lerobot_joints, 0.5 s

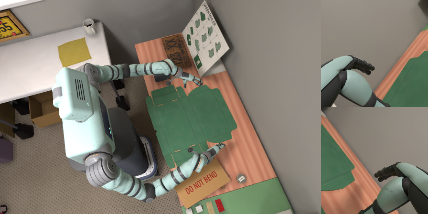R joints 23 26 -8 92 46 -60 16, 580 -242 978, 33 9 -94, 91 26 34, 81, tips 13 -10 103, 18 89 104, 3 90 105. L joints 32 27 -16 98 57 -66 25, 574 141 1053, 29 -28 -91, -85 37 -39, 81, tips 13 10 103, 18 -89 104, 3 -90 105. Torso joints 366. Base. Camera 278 -418 2202, 6 39 -92, 96 -27 -5
{"right_j1.pos": 23.2, "right_j2.pos": 25.9, "right_j3.pos": -8.1, "right_j4.pos": 92.0, "right_j5.pos": 46.3, "right_j6.pos": -60.4, "right_j7.pos": 16.0, "right_grip.pos": 100, "right_thumb_x.pos": 12.6, "right_thumb_y.pos": -10.4, "right_thumb_z.pos": 103.3, "right_index_x.pos": 17.8, "right_index_y.pos": 89.0, "right_index_z.pos": 104.3, "right_middle_x.pos": 3.4, "right_middle_y.pos": 89.6, "right_middle_z.pos": 105.3, "left_j1.pos": 31.8, "left_j2.pos": 27.4, "left_j3.pos": -15.8, "left_j4.pos": 97.6, "left_j5.pos": 57.1, "left_j6.pos": -65.6, "left_j7.pos": 25.3, "left_grip.pos": 100, "left_thumb_x.pos": 12.7, "left_thumb_y.pos": 10.3, "left_thumb_z.pos": 103.3, "left_index_x.pos": 17.8, "left_index_y.pos": -89.0, "left_index_z.pos": 104.3, "left_middle_x.pos": 3.4, "left_middle_y.pos": -89.5, "left_middle_z.pos": 105.2, "t1.pos": 366.0, "forward.pos": 0.0, "left.pos": 0.0, "turn_left.pos": 0.0}

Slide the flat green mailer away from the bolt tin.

{"right_j1.pos": 23.3, "right_j2.pos": 25.9, "right_j3.pos": -8.1, "right_j4.pos": 91.8, "right_j5.pos": 46.3, "right_j6.pos": -60.3, "right_j7.pos": 16.0, "right_grip.pos": 100, "right_thumb_x.pos": 12.6, "right_thumb_y.pos": -10.3, "right_thumb_z.pos": 103.3, "right_index_x.pos": 17.8, "right_index_y.pos": 89.0, "right_index_z.pos": 104.3, "right_middle_x.pos": 3.4, "right_middle_y.pos": 89.6, "right_middle_z.pos": 105.3, "left_j1.pos": 18.6, "left_j2.pos": 25.1, "left_j3.pos": -4.9, "left_j4.pos": 97.3, "left_j5.pos": 48.1, "left_j6.pos": -62.8, "left_j7.pos": 13.6, "left_grip.pos": 100, "left_thumb_x.pos": 12.7, "left_thumb_y.pos": 10.3, "left_thumb_z.pos": 103.3, "left_index_x.pos": 17.8, "left_index_y.pos": -89.0, "left_index_z.pos": 104.3, "left_middle_x.pos": 3.4, "left_middle_y.pos": -89.5, "left_middle_z.pos": 105.3, "t1.pos": 366.0, "forward.pos": 0.1, "left.pos": 0.0, "turn_left.pos": 0.0}
